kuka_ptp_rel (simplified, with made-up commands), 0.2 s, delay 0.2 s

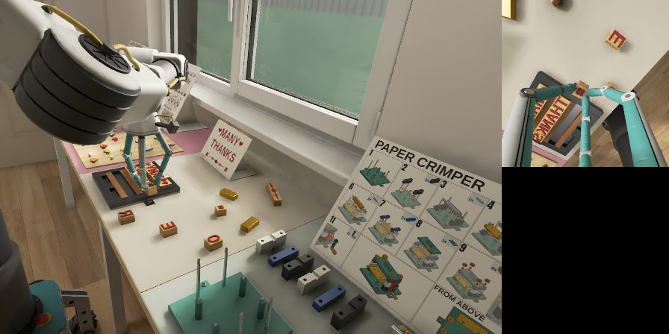R joints 38 47 -63 110 -127 87 50, 376 -156 73, 1 0 -100, -100 -9 -1, 15, tips 0 -25 200, 6 5 199, -7 5 200. Torso joints 477. Base. Camera 140 -860 495, 56 70 -44, 80 -59 9

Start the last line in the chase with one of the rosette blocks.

PTP_REL {A1 3.02, A2 -0.74, A3 -3.97, A4 -0.33, A5 0.98, A6 -1.15, A7 -20.78}
GRIP(0.6)
